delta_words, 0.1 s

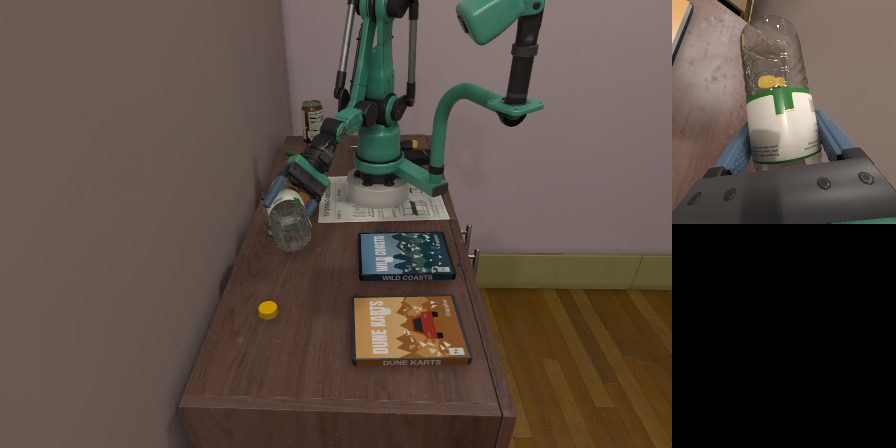R -103 407 682, -49 54 -69, -68 -73 -9, 59. Camera 527, -2 54 84, 100 4 0

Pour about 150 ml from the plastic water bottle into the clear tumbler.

R up 1 tipaway 0 close 3
